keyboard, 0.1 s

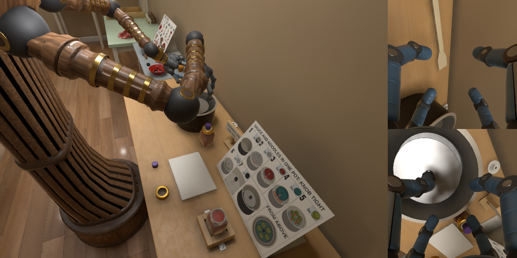R 63 586 893, 17 98 4, 54 -6 -84, 87, tips 0 -54 179, 52 0 179, 0 53 179, -52 0 179. L -25 634 1197, 72 65 26, 14 -50 86, 100, tips 0 60 179, 60 0 179, 0 -60 179, -59 0 179. Base. Camera 804, 2 69 73, 100 -3 0

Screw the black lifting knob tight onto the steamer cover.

R> d13 r13 s16 q1 l3 z13
